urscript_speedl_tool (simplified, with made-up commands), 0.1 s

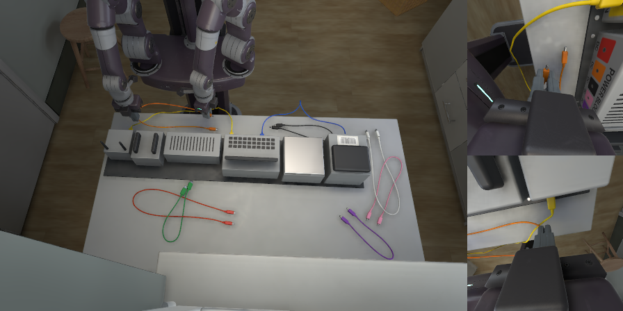R -409 1071 649, 0 100 0, -100 0 6, 1. L -128 1088 671, -1 100 0, -33 0 -94, 10. Base. Camera 1139, -2 91 41, 100 2 0

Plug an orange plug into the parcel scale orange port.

right: speedl(in_tool([-0.003, -0.041, -0.084, 0.02, -0.01, -0.09]), a=5)
right: rq_move(173)
left: speedl(in_tool([0.173, -0.035, -0.102, -0.05, -0.03, 0.08]), a=5)
left: rq_move(241)
set_base([0.000, 0.000, 0.00])
